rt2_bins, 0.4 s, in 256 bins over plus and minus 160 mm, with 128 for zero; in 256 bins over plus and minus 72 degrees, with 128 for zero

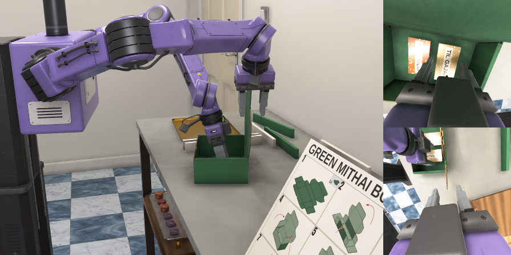R 575 -189 234, 0 31 -95, 100 -1 0, 43. L 517 -43 46, 25 -3 -97, -14 -99 0, 66. Base. Camera 347 -1395 539, 5 96 -27, 100 -6 -3

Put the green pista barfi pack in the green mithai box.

0 128 128 128 128 128 128 138 130 156 184 128 127 143 77 128 128 128
